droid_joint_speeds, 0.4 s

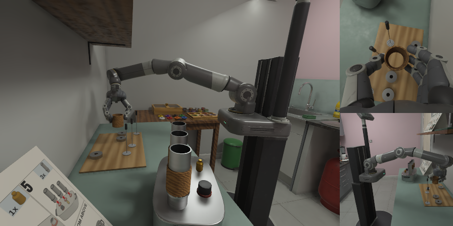R joints 1 66 -20 39 6 124 -80, 749 62 179, -23 57 -79, 93 37 0, 57, tips 0 -41 176, 30 35 178, 0 39 178, -30 35 178. Torso joints 743. Base. Camera 446 896 419, 2 -97 -24, -100 -3 4

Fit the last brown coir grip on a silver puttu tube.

[-0.22, -0.46, -0.14, 0.57, 0.18, -0.14, 0.15, 0.72, 0.000, 0.000, 0.000, 0.000, 0.000, 0.000, 0.000, 0.000, 0.000, 0.000, 0.000, 0.000, 0.002, 0.000, 0.000, 0.000]
